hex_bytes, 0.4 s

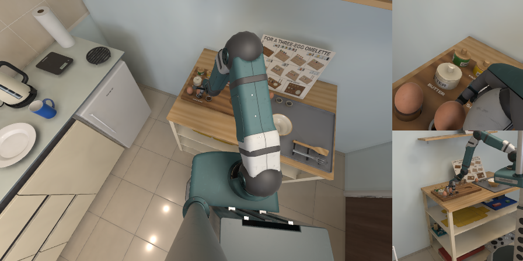R 28 787 611, -36 93 9, 24 0 97, 23, tips 15 19 124, 15 69 125, 6 44 63. Base. Camera 1727, 0 92 39, 100 0 0

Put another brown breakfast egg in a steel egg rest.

7F87FB83180C80B812EB3800800800800800800800800800800800800
